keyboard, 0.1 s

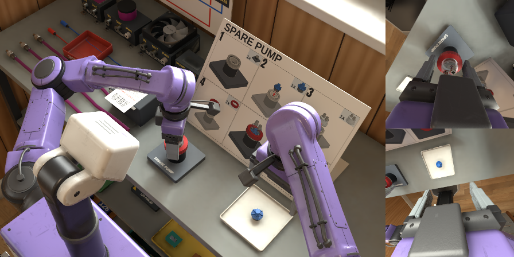R 178 861 502, 0 100 0, 72 0 -70, 94. L -25 1002 723, 0 100 0, 16 0 99, 68. Base. Camera 1076, 1 79 61, 100 -2 0

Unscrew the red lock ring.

L> s1 x20
